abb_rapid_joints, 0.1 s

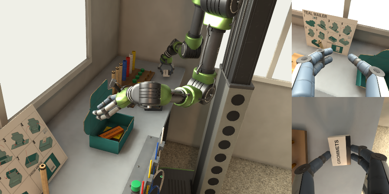R joints 80 0 80 33 -69 89, 187 -612 49, -12 -13 -98, -99 3 12, 43, tips 0 -30 145, 12 31 146, -12 31 146. L joints 49 -4 117 66 -104 44, 485 411 341, 81 1 -59, 1 -100 -1, 36, tips 0 27 145, 12 -26 146, -12 -26 147. Torso joints 808. Base. Camera 314 1265 920, 0 -86 -51, -99 -5 9
T_ROB_R: MoveAbsJ [80.0,-0.4,80.4,33.3,-69.5,89.2], vmax, fine, tool0;
T_ROB_R: g_MoveTo 43.1;
T_ROB_R: Set_thumb [0.0,-29.6,145.0];
T_ROB_R: Set_index [11.5,30.7,146.5];
T_ROB_R: Set_middle [-11.5,30.5,146.5];
T_ROB_L: MoveAbsJ [49.2,-3.8,116.9,66.2,-104.4,43.6], vmax, fine, tool0;
T_ROB_L: g_MoveTo 36.0;
T_ROB_L: Set_thumb [0.0,27.0,145.2];
T_ROB_L: Set_index [11.5,-26.2,146.4];
T_ROB_L: Set_middle [-11.5,-26.0,146.7];
Set_torso [808.0];
Set_base [0.0,0.0,0.0];

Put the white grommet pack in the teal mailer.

T_ROB_R: MoveAbsJ [72.0,-2.7,86.5,25.1,-77.9,77.3], vmax, fine, tool0;
T_ROB_R: g_MoveTo 28.2;
T_ROB_R: Set_thumb [0.0,-21.3,143.1];
T_ROB_R: Set_index [11.5,24.0,145.3];
T_ROB_R: Set_middle [-11.5,23.2,145.1];
T_ROB_L: g_MoveTo 36.3;
T_ROB_L: Set_thumb [0.0,27.3,145.3];
T_ROB_L: Set_index [11.5,-26.3,146.4];
T_ROB_L: Set_middle [-11.5,-26.3,146.8];
Set_base [0.1,-0.2,0.0];
